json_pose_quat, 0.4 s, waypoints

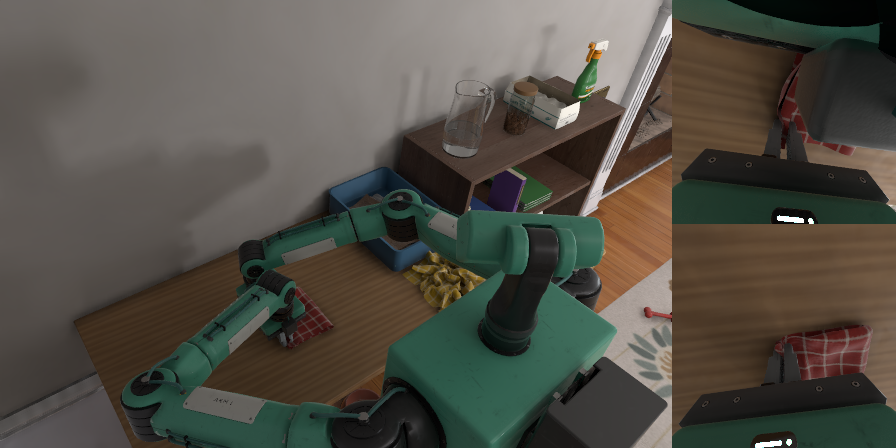R 648 81 14, 0 -10 -100, 1 -100 10, 3. L 538 89 15, 0 -11 -99, 0 -99 11, 9. Base. Camera -177 554 1158, 57 -49 -66, -62 -78 4
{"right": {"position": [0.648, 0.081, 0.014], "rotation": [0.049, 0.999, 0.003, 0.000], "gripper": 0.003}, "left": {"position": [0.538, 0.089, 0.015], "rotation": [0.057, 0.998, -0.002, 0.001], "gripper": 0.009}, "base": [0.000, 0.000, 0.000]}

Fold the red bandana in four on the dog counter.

{"right": {"position": [0.649, 0.077, 0.035], "rotation": [0.060, 0.998, 0.003, 0.002], "gripper": 0.000}, "left": {"position": [0.539, 0.085, 0.035], "rotation": [0.063, 0.998, -0.002, -0.002], "gripper": 0.004}}
